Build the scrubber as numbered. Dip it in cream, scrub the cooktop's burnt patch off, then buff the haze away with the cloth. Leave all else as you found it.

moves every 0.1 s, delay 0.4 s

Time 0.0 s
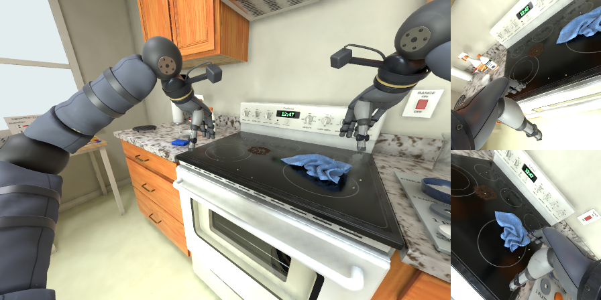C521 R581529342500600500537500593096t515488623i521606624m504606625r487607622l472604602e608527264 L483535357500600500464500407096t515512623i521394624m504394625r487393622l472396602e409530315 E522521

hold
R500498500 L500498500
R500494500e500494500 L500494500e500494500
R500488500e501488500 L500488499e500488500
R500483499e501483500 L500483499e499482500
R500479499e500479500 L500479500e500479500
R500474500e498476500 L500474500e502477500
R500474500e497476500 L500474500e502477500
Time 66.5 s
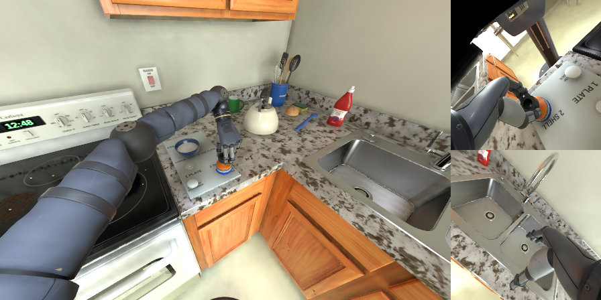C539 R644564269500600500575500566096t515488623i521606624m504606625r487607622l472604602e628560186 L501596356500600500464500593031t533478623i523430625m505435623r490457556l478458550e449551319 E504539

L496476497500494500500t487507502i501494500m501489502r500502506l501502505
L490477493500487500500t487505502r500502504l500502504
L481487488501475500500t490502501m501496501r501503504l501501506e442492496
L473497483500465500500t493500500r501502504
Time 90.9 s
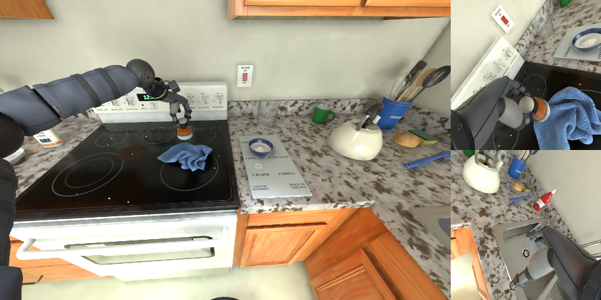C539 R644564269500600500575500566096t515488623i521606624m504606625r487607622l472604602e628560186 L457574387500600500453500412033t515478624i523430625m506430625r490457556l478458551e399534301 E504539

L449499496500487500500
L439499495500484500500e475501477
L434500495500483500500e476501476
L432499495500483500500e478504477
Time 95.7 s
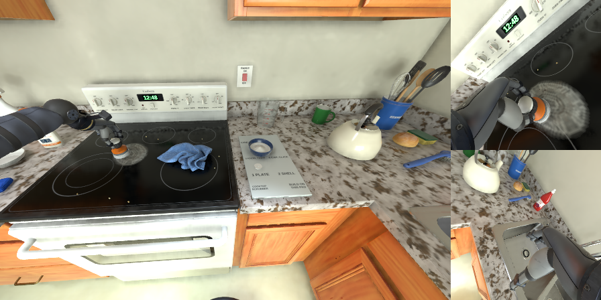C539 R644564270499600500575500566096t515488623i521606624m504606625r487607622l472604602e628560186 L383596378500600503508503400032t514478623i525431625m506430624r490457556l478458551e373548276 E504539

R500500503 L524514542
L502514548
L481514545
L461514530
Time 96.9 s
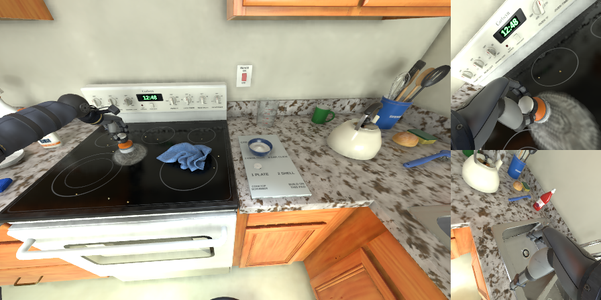C539 R644564270499600500575501566096t515488623i521606624m504606625r487607622l472604602e627560186 L383596388500600502508502400033t515479624i525431625m506431624r490457556l478458551e378548285 E504539

L545514509
R499501503 L530514533
R499501503 L508514549e527496543
L483514540e520498530
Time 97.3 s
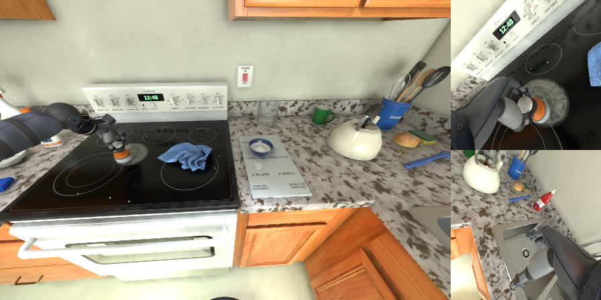C538 R644564270500600500575500566096t515488623i521606624m504606625r487607622l472604602e628560187 L392596373500600503508503400032t512478623i524431625m505430624r490457556l478458551e370548271 E504539

L466514520
L460514497
R496498502 L467514482
L484514474
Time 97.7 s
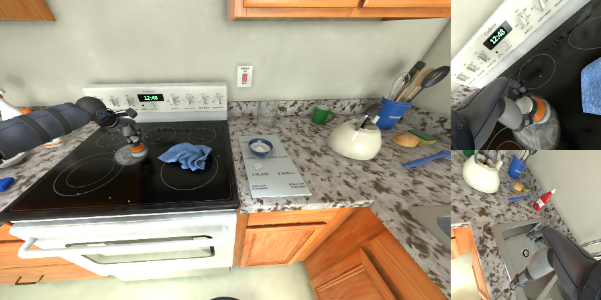C538 R644565269499600500575500566096t515488623i521606624m504606625r487607622l472604602e627560187 L400596387500600501508501400032t513479624i524432624m506432624r490457556l478458551e377546284 E504539

L502514473
L516514482
L524514496
L521514513
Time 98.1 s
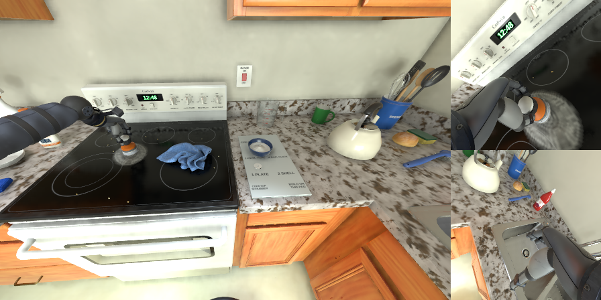C539 R644564270499600500575500566096t515488623i521606624m504606625r487607622l472604602e627560186 L389596385500600502508502400032t515479624i525431625m506431624r490457556l478458551e376547282 E504539

L513514524
R500500503 L506514520
hold
hold
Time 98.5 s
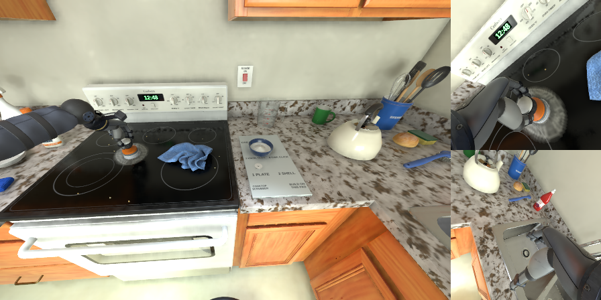C538 R644564270500600500575500566096t515488623i521606624m504606625r487607622l472604602e628560187 L396596381500600502508502400032t511478623i524432625m506430624r490457556l478458551e374548278 E504539

hold
L492512514e508499511
R499500504 L484511525e514500518
L469511522e510504514
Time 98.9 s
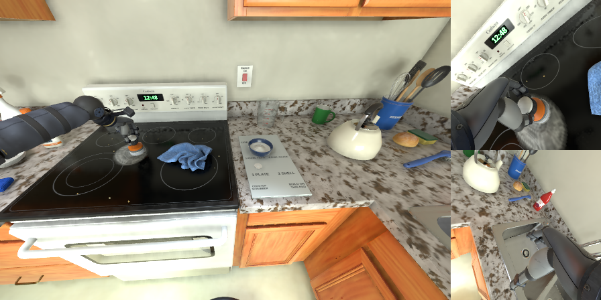C538 R644564269499600500575500566096t515488623i521606624m504606625r487607622l472604602e627560186 L398596386500600501508501400032t512479623i524432624m506431624r490457556l478458551e378547285 E504539

R498500504 L458511508e501506503
L458511483
L468511462
R497498501 L489511451
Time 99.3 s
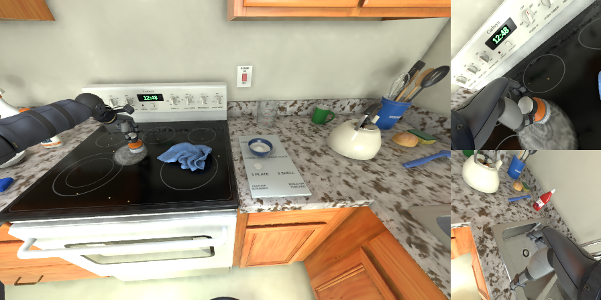C538 R644564269499600500575500566096t515488623i521606624m504606625r487607622l472604602e627560186 L394596392500600501508501400032t514479624i524432624m506432624r490457556l478458551e380546288 E504539

L511511452t503463487
L532511466
L545511483
R500501502 L547511505e509493517
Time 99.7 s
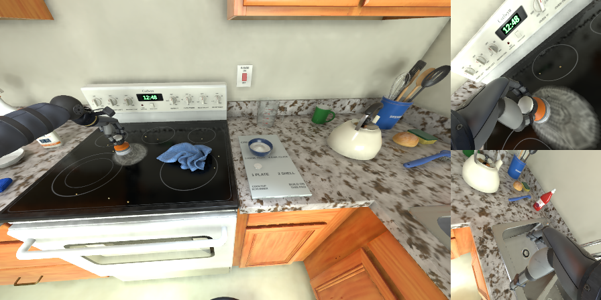C539 R644564269499600500575500566096t515488623i521606624m504606625r487607622l472604602e627560186 L381596384500600502508502400032t514479624i525431625m506431624r490457556l478458551e376548282 E504539

L541511525
L526511541t510463487
L508511548
R499500503 L484511545
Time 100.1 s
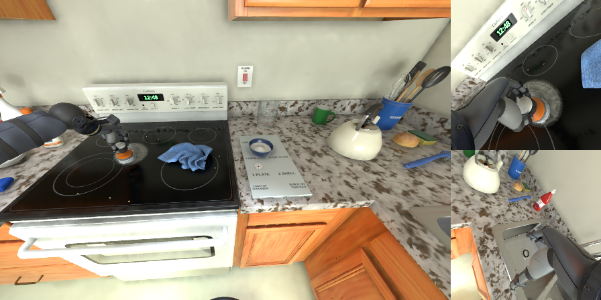C538 R644564270500600500575500566096t515488623i521606624m504606625r487607622l472604602e628560187 L396596373500600502508502400032t510478623i524432625m506430624r490457556l478458551e370549271 E504539

L465511535
L451511515
L447511495e491505490
L454511474t502461486m500515495e478503473
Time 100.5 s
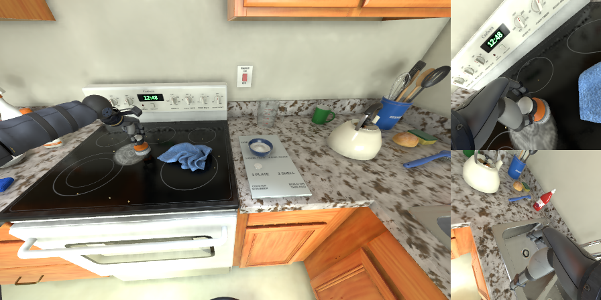C538 R644564270499600500575500566096t515488623i521606624m504606625r487607622l472604602e627560186 L404596389500600501508501400032t513480624i524433624m506432624r490457556l478458551e379546287 E504539

L468511459e471503460
R497499502 L490511451
R498499501 L511511453t503463487m500517494
L531511466
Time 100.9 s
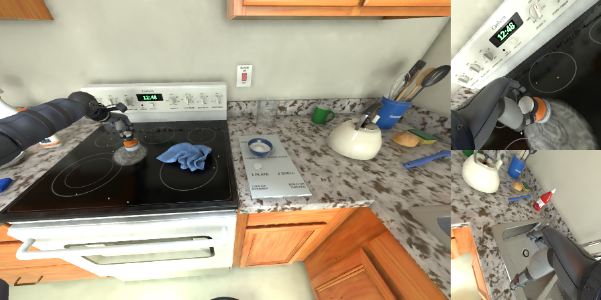C539 R644564269499600500575500566096t515488623i521606624m504606625r487607622l472604602e627560186 L386596393500600501508501400033t516479624i524432625m506432624r490457556l478458551e382548290 E504539

L544511482m500519492
L547511504
L542511524t509464488
L526511541t511463487m499519493e525492541
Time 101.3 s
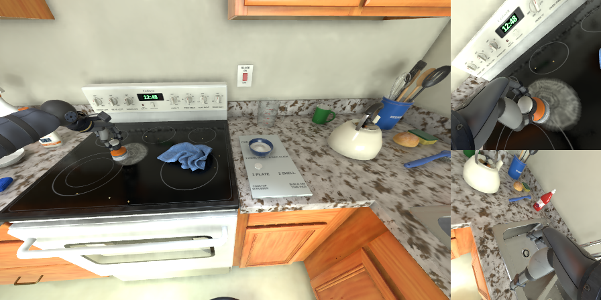C539 R644564270500600500575500566096t515488623i521606624m504606625r487607622l472604602e628560186 L386595375500600502508502400032t511478623i525431625m506430625r490457556l478458551e371549273 E504539

L508511549
L484511545t510461486i497515495m500517494
L465511535
L451511515
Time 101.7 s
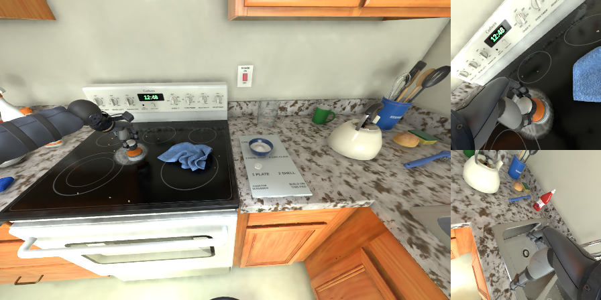C538 R644564270500600500575500566096t515488623i521606624m504606625r487607622l472604602e628560187 L403596379500600501508501400032t508479624i524433624m506431624r490457556l478458551e374548278 E504539

L447511495
L454511474t501461486i497518495m500515495
L468511459e471502461
R498499502 L490511451
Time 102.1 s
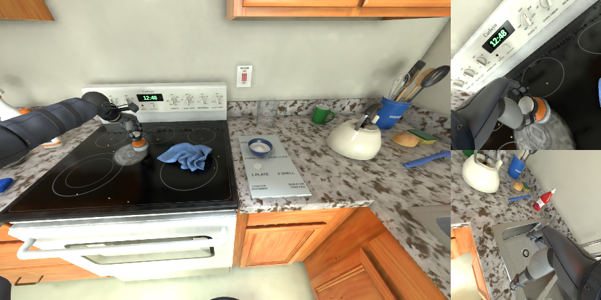C539 R644565269499600500575500566096t515488623i521606624m504606625r487607622l472604602e627560186 L396596395500600500508500400033t516480624i524432625m506432624r490457556l478458551e383547292 E504539

R499500501 L511511453t502464487i497520494m500518493
R499500501 L531511466
L544511482
L547511505t507465487m500520492
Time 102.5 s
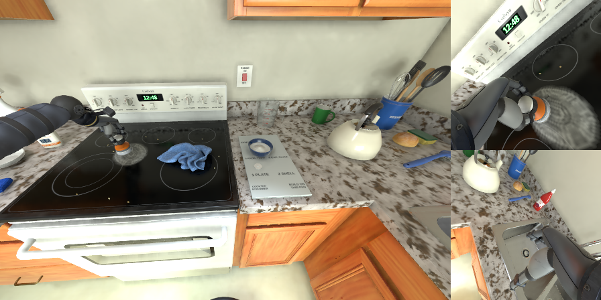C539 R644564269499600500575500566096t515488623i521606624m504606625r487607622l472604602e627560186 L382596384500600502508502400032t514477624i524430625m506430625r490457556l478458551e376549282 E504539

L542511524
R500501502 L526511540t510464487i497517495e525492541
R500500502 L506511548
L476510539t511461486m499517494
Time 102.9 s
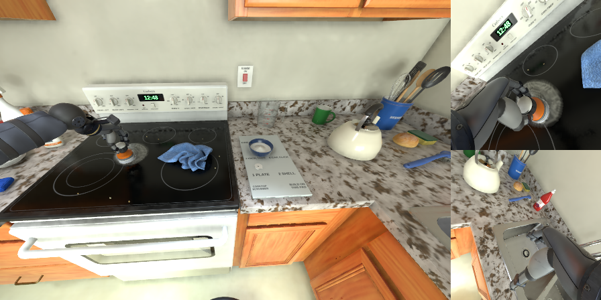C538 R644564270500600500575500566096t515488623i521606624m504606625r487607622l472604602e628560186 L395596373500600502508502400032t509477623i524431625m506429625r490457556l478458551e370550271 E504539

L454511522
R497499503 L452511495
L465511473
L485511464t503462486i497519494
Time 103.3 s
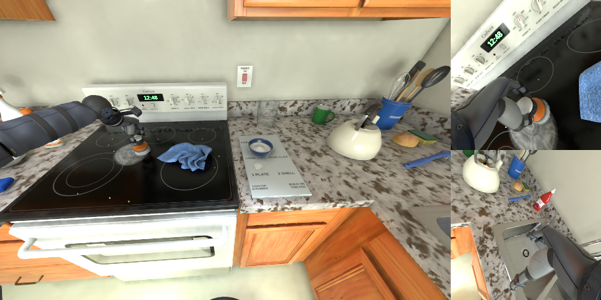C538 R644564269499600500575500566096t515488623i521606624m504606625r487607622l472604602e627560186 L403596389500600501508501400032t511480624i524433625m506431624r490457556l478458551e379547286 E504539

L504511468
L519511482e494499490
L526511498e503496504
L522511515
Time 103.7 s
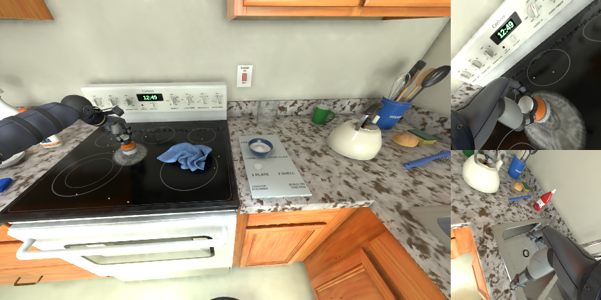C539 R644564270499600500575500566096t515488623i521606624m504606625r487607622l472604602e627560186 L388596385500600502508502400032t516478624i525431625m505431624r490457556l478458551e377549283 E504539

L511511526
L493511526
L478511518
L471511501
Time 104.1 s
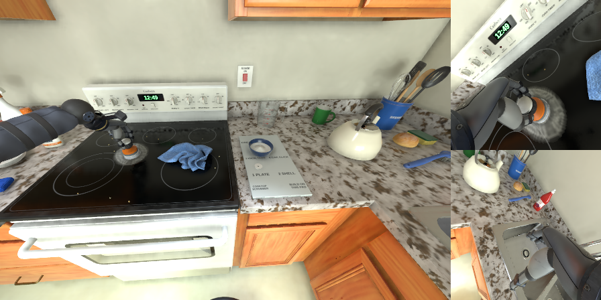C538 R644564270500600500575500566096t515488623i521606624m504606625r487607622l472604602e628560186 L396596381500600502508502400032t512478623i525432625m505430624r490457556l478458551e374548278 E504539

L471509486
L479502486
L490492493
L502478498
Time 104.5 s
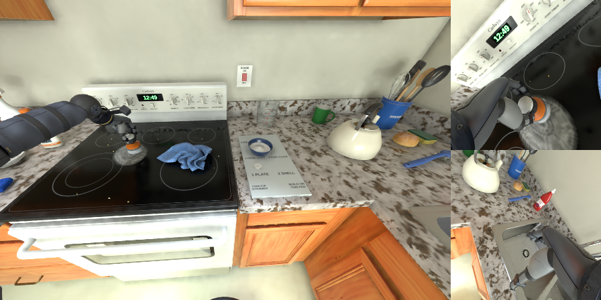C539 R644565270499600500575500566096t515488623i521606624m504606625r487607622l472604602e627560186 L393596389500600501508501400032t514478624i525431625m506431624r490457556l478458551e378548286 E504539

L510464499e502486500
L513458498e504483502
L511460497
L508470498
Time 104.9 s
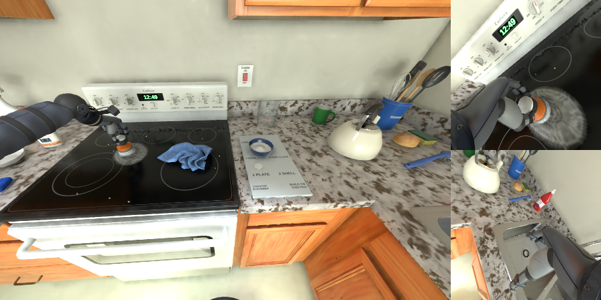C539 R645564269500600500575500566096t515488623i521606624m504606625r487607622l472604602e628559185 L387593384500600500508500400032t513478624i525431625m506430624r490457556l478458551e376549281 E504539

L505480500
L503490500t504463487m500518493
hold
hold
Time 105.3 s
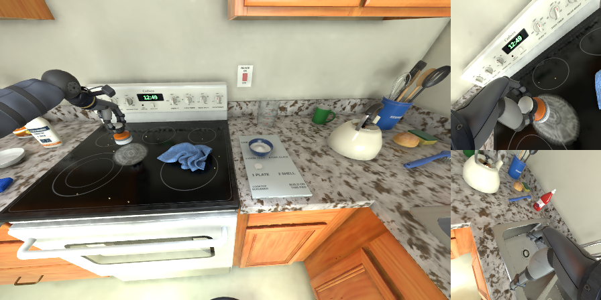C539 R644564270500600500575500566096t515488623i521606624m504606625r487607622l472604602e628560186 L392577383500600500508500400032t513478624i525431625m506430624r490457556l478458551e377543282 E504539

hold
hold
L510500498500502500500
L522500495500504500500
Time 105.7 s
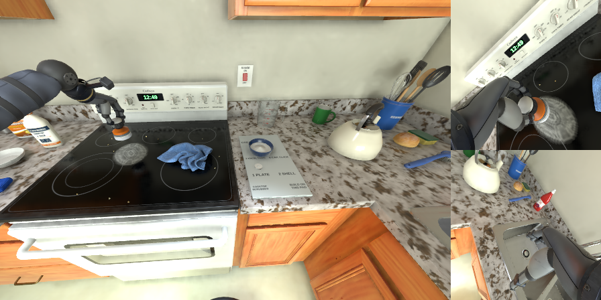C539 R644564269500600500575500566096t515488623i521606624m504606625r487607622l472604602e628560185 L393573383500600500508500400032t513478624i525431625m506430624r490457556l478458551e378541282 E504539

L536500491500507500500
L548500487500509500500e501496500
L560500485500511500500e504494504
L568500483500512500500e507494508
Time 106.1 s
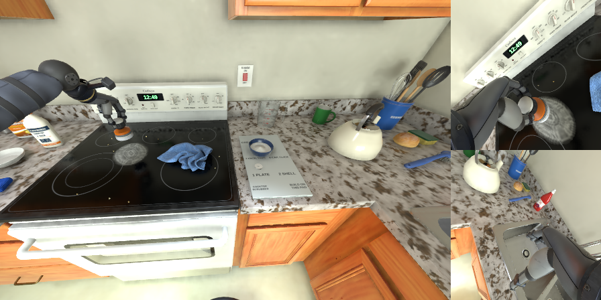C539 R644564269500600500575500566096t515488623i521606624m504606625r487607622l472604602e628560185 L396573382500600500506500400032t512478624i525431625m506430624r490457556l478458551e378541282 E504539

L572500482500513500500e510494512
L572500482500513499500e514493516
L572500483499513499500e518491519
L571500482499513499500
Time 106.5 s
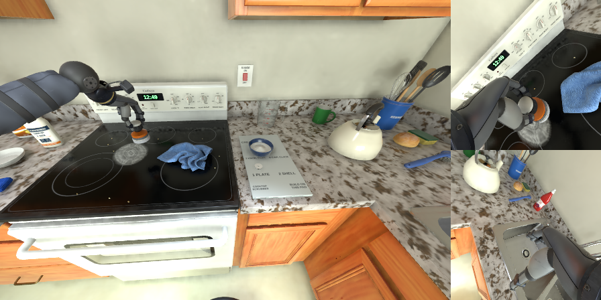C539 R644564269500600500575500566096t515488623i521606624m504606625r487607622l472604602e628560186 L418573377500600500492500400032t512478624i525431625m506430624r490457556l478458551e379540282 E504539

L571500482500513500500
L571500482500513500500e529491524
L571500483500513499500e534490525
L571500483500513499500e537492525
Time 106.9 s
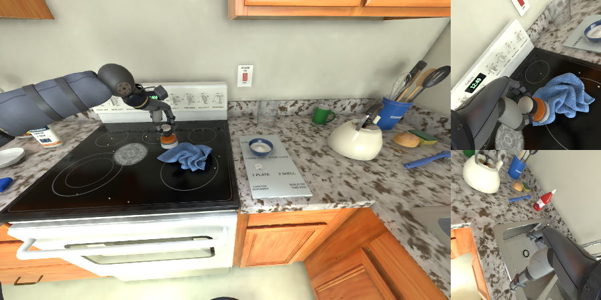C539 R644564269500600500575500566096t515488623i521606624m504606625r487607622l472604602e628559185 L450574369500600500473500404032t512478624i525431625m506430624r490457556l478458551e384537289 E504539

L571501482500513500500e541492524
L571500482500513500500e545493523
L571499482500513499500t506463487e548493520
L571500482500513499500
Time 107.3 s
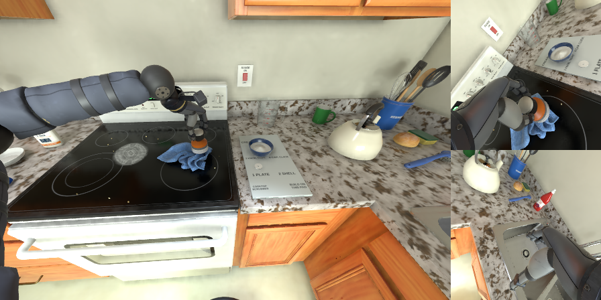C539 R644564269500600500575500566096t515488623i521606624m504606625r487607622l472604602e628560186 L481574362500600500454500411032t512478624i525431625m506430624r490457556l478458551e397533299 E504539

L569502483500513500500
L566504483500512500500
L557508485500509499500e547502507
L548511488500506499500
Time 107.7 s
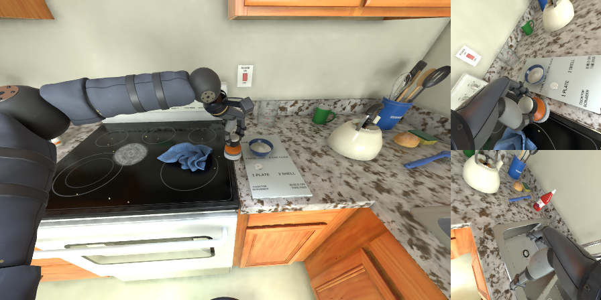C539 R644564269500600500575500566096t515488623i521606624m504606625r487607622l472604602e628559185 L512574354500600500438500422032t513478624i525431625m506430624r490457556l478458551e417530310 E504539

L541515490
L538519490
L537521491
L536521491e534520501
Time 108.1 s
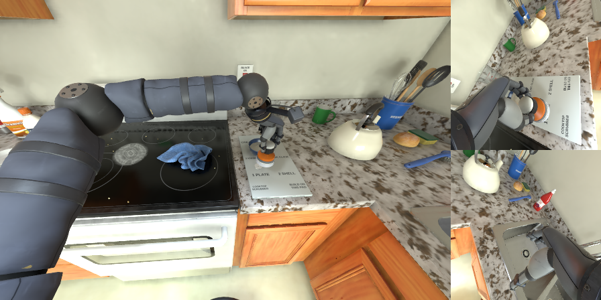C539 R644564269500600500575500566096t515488623i521606624m504606625r487607622l472604602e627559185 L539577347500600499426499433032t513478624i525431625m506430624r490457556l478458551e439530315 E504539

L531520492
L523519494
L512516497
L504513499e503513501
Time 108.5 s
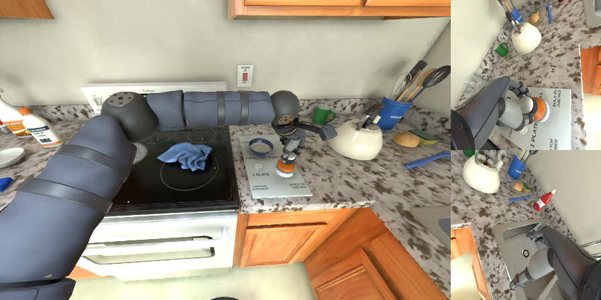C539 R644564269500600500575500566096t515488623i521606624m504606625r487607622l472604602e628559185 L556585343500600499425499434032t513478624i525431625m506430624r490457556l478458551e456534316 E504539

L500510500e499513502
L499507500e499512502
L499504500
hold
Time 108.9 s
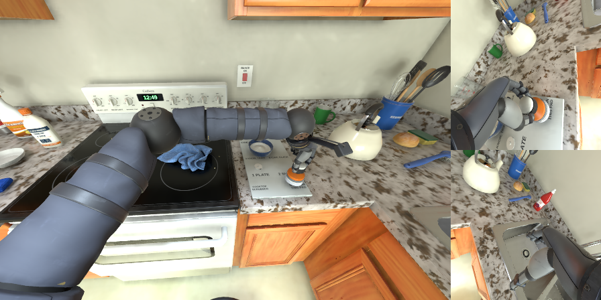C539 R644565269500600500575500566096t515488623i521606624m504606625r487607622l472604602e627559185 L565593341500600499425499434032t513478624i525431625m506430624r490457556l478458551e466541315 E504539

hold
L500501501
L500500501
L500500501
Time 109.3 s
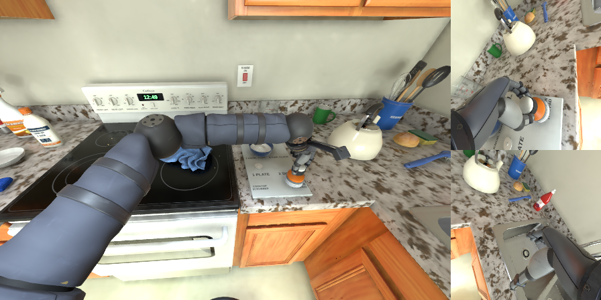C539 R644564270500600500575500566096t515488623i521606624m504606625r487607622l472604602e628560186 L565595341500600500425500434032t513478624i525432625m506431624r490457556l478458551e466545316 E504539

Lt505471492i497514496m500514495
Lt501490498i499505499m500505498
L500499500t500501500i500499500m500499500
Lt500501500i500498500m500498500
